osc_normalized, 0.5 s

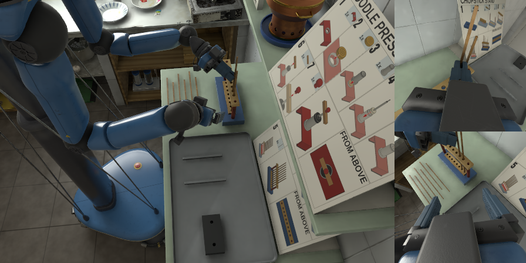R 425 -171 237, 46 54 -70, 77 -64 1, 94. L 558 -12 199, 56 -75 -34, -80 -60 1, 4. Base. Camera 278 -732 978, 11 55 -83, 97 -23 -2

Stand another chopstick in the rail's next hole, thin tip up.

[0.000, 0.000, 0.000, 0.000, 0.000, 0.000, -1.00, -0.002, -0.002, -0.088, 0.000, 0.000, 0.000, 1.00, 0.000, 0.000, 0.000]
